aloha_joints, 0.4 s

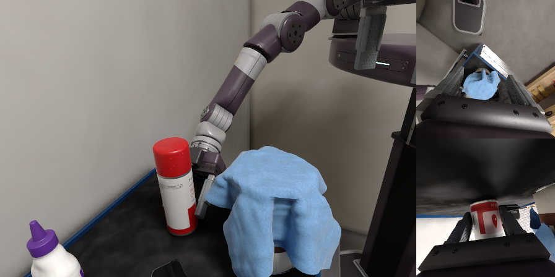R joints -26 90 13 35 -72 -31 50, 613 203 38, 41 74 -54, -87 49 1, 63. L joints 20 3 6 133 0 37 -20, 307 280 299, 0 0 -100, 0 100 0, 94. Torso joints 902. Camera 577 590 364, -5 -91 -42, -99 9 -7
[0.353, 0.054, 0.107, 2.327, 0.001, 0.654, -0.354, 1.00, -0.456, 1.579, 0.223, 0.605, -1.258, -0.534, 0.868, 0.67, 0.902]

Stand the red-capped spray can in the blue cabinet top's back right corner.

[0.352, 0.054, 0.107, 2.328, 0.001, 0.653, -0.353, 1.00, -0.456, 1.464, 0.281, 0.678, -1.228, -0.542, 0.836, 0.56, 0.902]
